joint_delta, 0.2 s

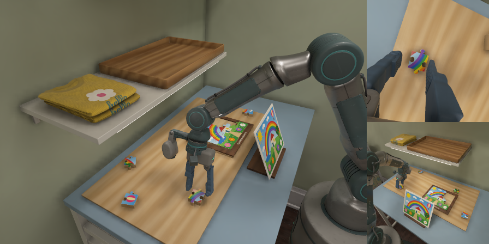R joints -33 24 105 22 49 90, 447 350 55, -9 28 -96, 95 31 0, 57. Torso joints 18. Base. Camera 45 783 694, 60 -59 -54, -71 -70 -1

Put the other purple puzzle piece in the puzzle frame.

R499507503503491496500 B500500500
